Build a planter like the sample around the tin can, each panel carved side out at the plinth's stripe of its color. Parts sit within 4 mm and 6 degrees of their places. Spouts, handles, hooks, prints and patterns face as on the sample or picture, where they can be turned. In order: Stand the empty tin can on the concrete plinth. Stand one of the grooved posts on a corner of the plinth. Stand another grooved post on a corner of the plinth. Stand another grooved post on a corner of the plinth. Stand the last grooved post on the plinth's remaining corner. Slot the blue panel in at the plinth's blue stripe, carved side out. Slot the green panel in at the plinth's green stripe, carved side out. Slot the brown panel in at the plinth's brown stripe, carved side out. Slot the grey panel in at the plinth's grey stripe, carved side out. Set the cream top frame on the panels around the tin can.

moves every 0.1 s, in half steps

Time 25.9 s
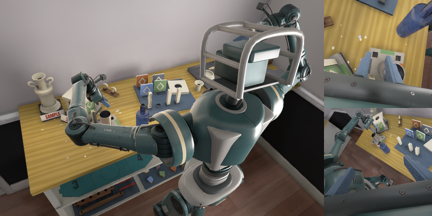C545 R588605459421561495520533592110e674634459 L447704456545586524547499412036e441656371

L588500554504510492500
L588502554504510492500
L588500554504510492500
L589500552502508492500
L587500553502508492500
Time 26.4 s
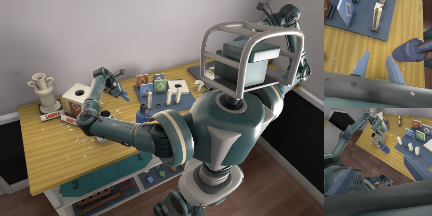C545 R588605459421561495520533592110e674634459 L471704471554582522539499408038e447659385

L588500554504510492500
L588500554504510492500
L583500550503508493500
L573500545503506493500
L557500536502504496500
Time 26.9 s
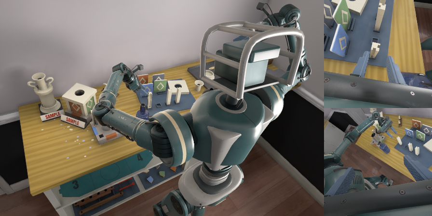C545 R588605459421561495520533592110e674634459 L493704484560577519531499405038e458662400

L541500526
L524500515
hold
hold
hold
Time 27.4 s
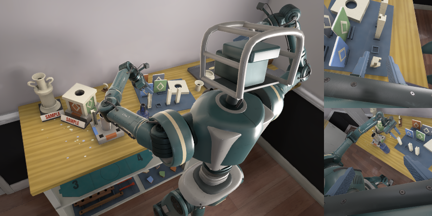C545 R588605459421561495520533592110e674634459 L500704489561577519530499405038e462662404

hold
L502512499
L504526499
L503534501501502497500
L500536500
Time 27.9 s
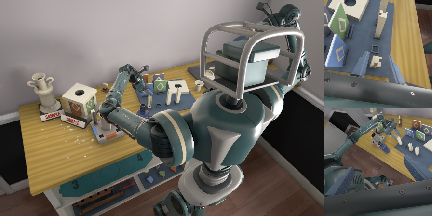C545 R588605459421561495520533592110e674634459 L501708489562576519530499405038e463664404

L500532500500500500500
L502524499
L500514500
hold
L500500500
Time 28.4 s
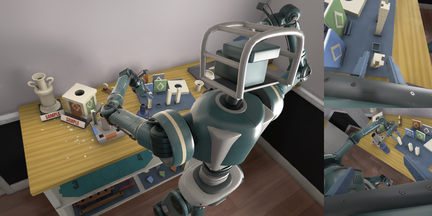C545 R588605459421561495520533592110e674634459 L501714489562576519530499405038e464667405

L500498500500500500478
hold
hold
L500500500
hold
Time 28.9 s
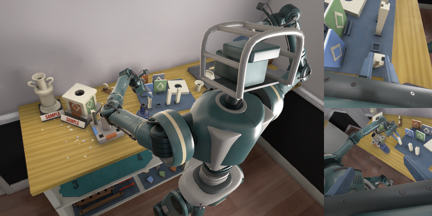C545 R588605459421561495520533592110e674634459 L501714489562576519530499405020e464666405

hold
L500500500500500500495
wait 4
L500486500500500500490
L497472499
L485464491500498500500
L467462479
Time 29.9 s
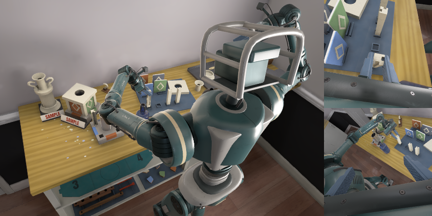C545 R588605459421561495520533592110e674634459 L498708488562576519531499405020e462664403

L443468464500494500500
L423476452500488500500
L412484446500488500500
L409486445500488500500
L412488446500488500500
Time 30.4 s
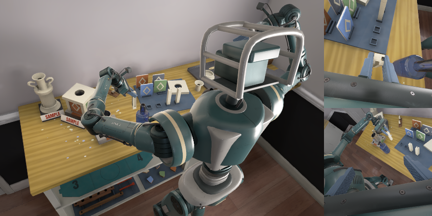C545 R588605459421561495520533592110e674634459 L476702474559576526541500409020e449662387

L412490446500488500500
L410490447500488500500
L412490446499488498500
L420496452498488501500
L436504461498492501500
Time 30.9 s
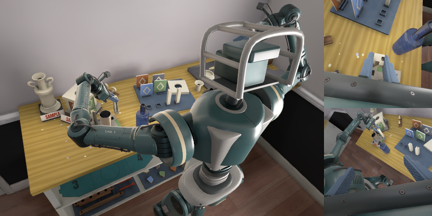C545 R588605459421561495520533592110e674634459 L453700460555577532551500414020e442660371

L459514474500496500500
L477520487
L492514496
hold
L500500500
hold
L500502500
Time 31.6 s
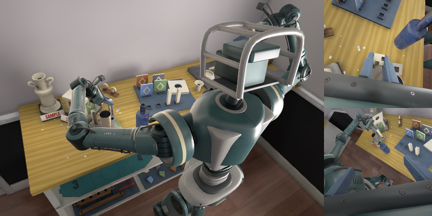C545 R588605459421561495520533592110e674634459 L449703457555577533552500414020e442660368

L500510500
L499518498e499500503
L497522499499500498500
L497522499
L500524500
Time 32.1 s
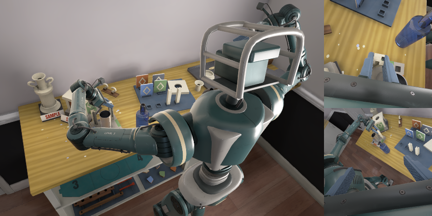C545 R588605459421561495520533592110e674634459 L448707457556576533552499414020e442661369

L502524499
L502524499
L500520500
L500512500
hold
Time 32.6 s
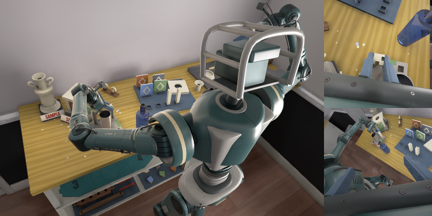C545 R588605459421561495520533592110e674634459 L448713457556576533551499414020e443663369

hold
hold
L500506500500500500510
L500506500500500500508
hold
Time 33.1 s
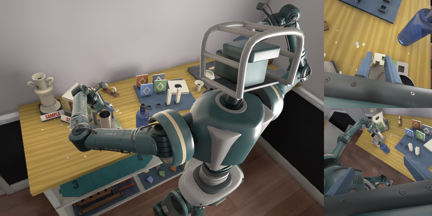C545 R588605459421561495520533592110e674634459 L448714457556576533551499414028e443663369

hold
L502490499
L500478500
L505464504
L521454510
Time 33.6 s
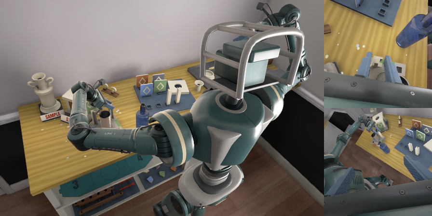C545 R588605459421561495520533592110e674634459 L450708457556576533552499414028e442662369

L545458521
L571474535498502501500
L589490544499504503511
L594498548499504503500
L595500546498504501500
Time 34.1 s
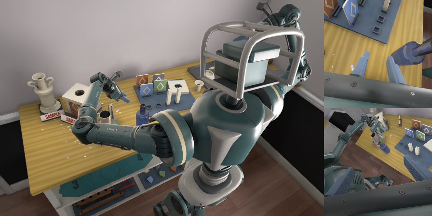C545 R588605459421561495520533592110e674634459 L471703468555578530549499413039e444661376

L595500546498504501500
L593500547499504503500
L593502547499504503500
L593500547499504503500
L592500545499504503500e536494562
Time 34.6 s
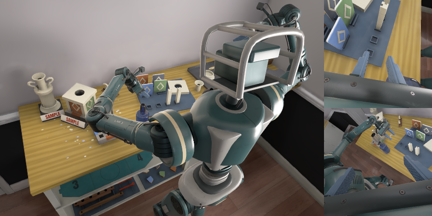C545 R588605459421561495520533592110e674634459 L497704481555579527546499411039e452663391

L592500545499504503500
L592502545499504503500
L593502547499504503500
L593500547499504503500
L593500547499504503500
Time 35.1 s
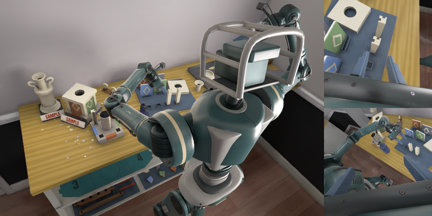C545 R588605459421561495520533592110e674634459 L522704494554581524542499409039e466661409

L592500545499504503500
L588500543499504503500
L581500540
L564500532
L543500522
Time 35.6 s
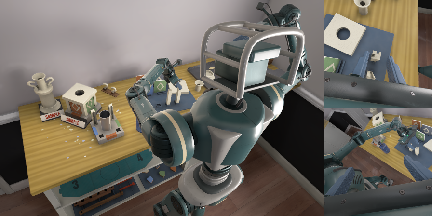C545 R588605459421561495520533592110e674634459 L544704505553582522540499408039e487658422

L523500513
L509500506
hold
hold
L500512500500502500500
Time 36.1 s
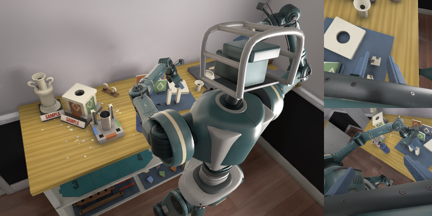C545 R588605459421561495520533592110e674634459 L546704506553582522540499408039e490658424

L501526502
L501534502
L500536500
L498532501
L500524500
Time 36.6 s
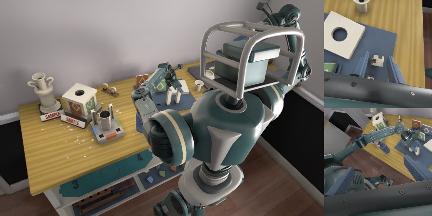C545 R588605459421561495520533592110e674634459 L546713506553582522539499408039e493662424

L500514500
hold
hold
L500500500500500500478
hold
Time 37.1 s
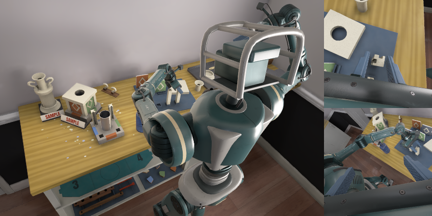C545 R588605459421561495520533592110e674634459 L546714506553582522539499408032e493662424

hold
hold
hold
hold
L500500500500500500495
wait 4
L500486500500500500490
L500470500
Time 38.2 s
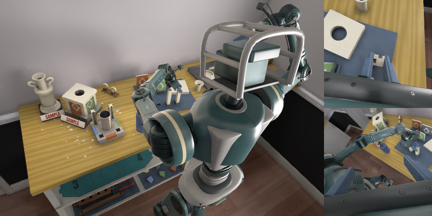C545 R588605459421561495520533592110e674634459 L546714506553582522539499408020e493662424

L500450500500498500500
L499436498500496500500
L498416501502490499500
L499402503500482500500
L498396504500474500500
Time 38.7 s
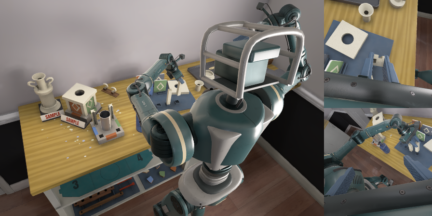C545 R588605459421561495520533592110e674634459 L545694507551582526547500412020e487653424

L496396501500468500500
L481404489500466500500
L464414474499464498500
L441436457499464498500
L428456445500466500500
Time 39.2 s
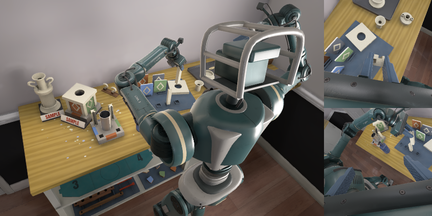C545 R588605459421561495520533592110e674634459 L538669501540582541573500431020e474639419

L421474437500466500500
L417484435499466498500
L416492433499466498500
L416496433498466501500
L416502433498466501500
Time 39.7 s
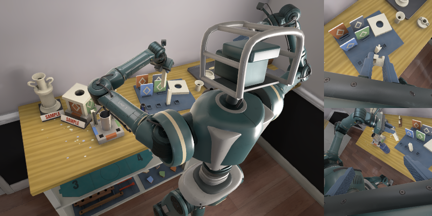C545 R588605459421561495520533592110e674634459 L517664485526582552589500455020e454636400

L416504433499464498500
L414506432499464498500
L414508432498466501500
L414510432498466501500
L416512433498466501500e472498413
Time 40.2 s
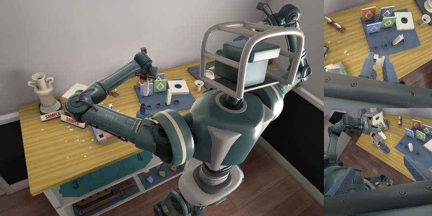C545 R588605459421561495520533592110e674634459 L492666464506582557600500490020e441637378

L414516432498464501500
L416518433498464501500
L418524434499466498500
L420534433499466498500
L426548439500466500500
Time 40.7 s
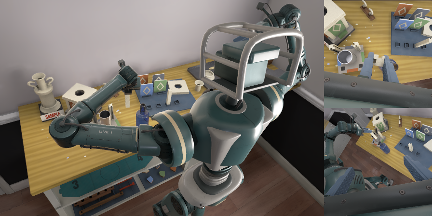C545 R588605459421561495520533592110e673634460 L469672445487582555597500524020e437639353

L434562447498466501500
L458582465498468501500e504514469
L479594483500472500500e503522498
L494592494500480500500e502530513
L499582498499488498500e500530512
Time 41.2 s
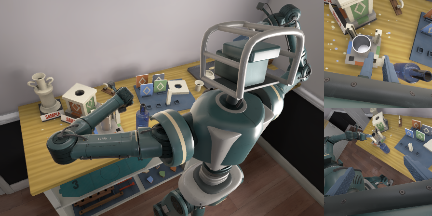C545 R588605459421561495520533592110e674634459 L459692437472582550588501548020e438645345

L500560500500494500500e500522507
L500538500500498500500e501512504
L502516499
L500504500
L500500500
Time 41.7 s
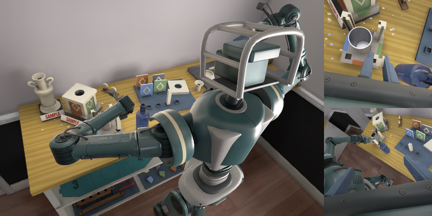C545 R588605459421561495520533592110e674634459 L459704437470582548586500552020e438648346

hold
L500500500
L497508499
L496516501
L494522502
L497522502502500499500
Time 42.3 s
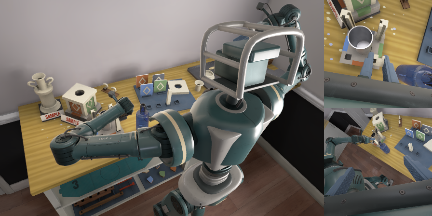C545 R588605459421561495520533592110e674634459 L458706437470582548586501552020e438649346

L500524500
L499524498
L500522500
L500520500
L500512500
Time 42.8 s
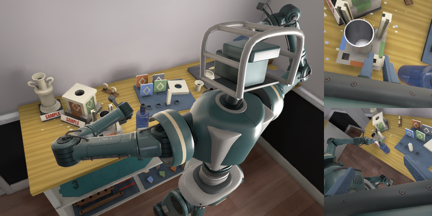C545 R588605459421561495520533592110e674634459 L458713437471582549586500552020e439652347

hold
hold
hold
R492512505500500500460 L500502500500500500510
R482526512500498500460 L500500500500500500507
